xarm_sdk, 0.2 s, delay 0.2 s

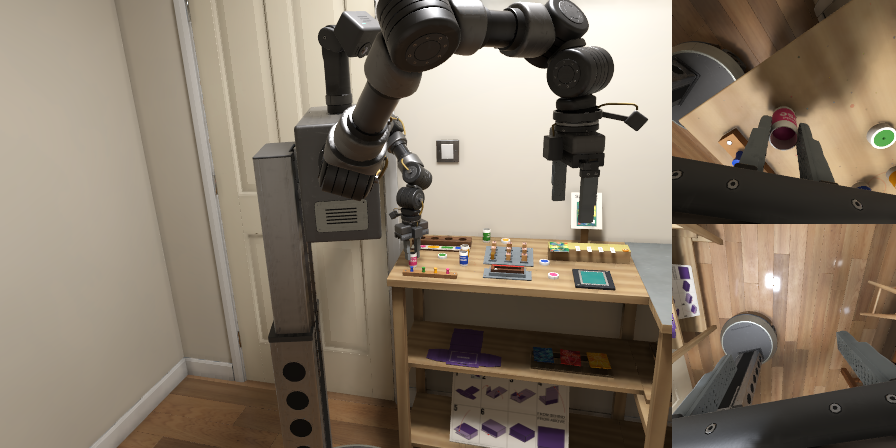R 440 -456 1334, 0 0 -100, 0 -100 0, 110. L 244 431 892, 0 0 -100, 88 48 0, 28. Base. Camera 116 -1307 1611, -7 94 -32, 100 5 -8
right.set_servo_cartesian([439.7, -455.7, 1334.3, 180.0, 0.0, 0.0])
right.set_gripper_position(850)
left.set_servo_cartesian([243.9, 430.6, 892.0, 179.9, -0.2, 118.8])
left.set_gripper_position(216)
base.move(0.0, 0.0, 0.0)

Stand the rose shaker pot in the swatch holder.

right.set_servo_cartesian([439.8, -455.7, 1334.3, 180.0, 0.0, 0.0])
left.set_servo_cartesian([247.5, 444.4, 917.5, 179.8, -0.2, 118.9])
left.set_gripper_position(178)
base.move(-0.1, 0.0, 0.0)
